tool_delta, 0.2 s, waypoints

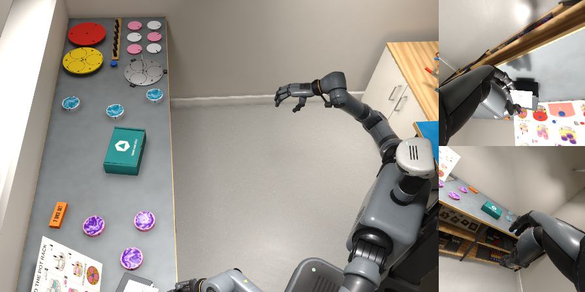R 341 1207 1166, -31 95 6, -93 -31 16, 62, tips 17 7 124, 27 86 125, 6 86 124, -16 86 121. L -95 1425 453, -96 26 -9, -20 -87 -46, 34, tips 17 -22 123, 26 -72 125, 6 -72 124, -13 -40 67. Base. Camera 2408, 4 79 62, 100 -5 0

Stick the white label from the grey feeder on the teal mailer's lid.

R500500500500500500499t500500500i500500500m500500500r500500500 L505486510500483522501t500500500i500500500m500500500r500500500 B500500500
